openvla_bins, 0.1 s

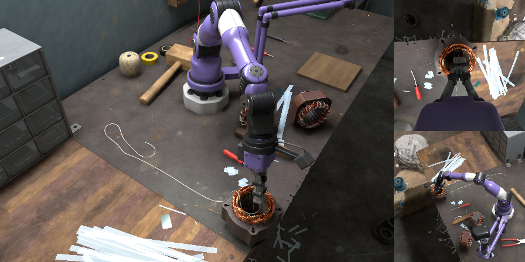R 131 137 714, 7 91 42, -57 38 -73, 0. Camera 709, 0 -72 -69

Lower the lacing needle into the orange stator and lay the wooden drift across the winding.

128 130 130 128 128 128 0
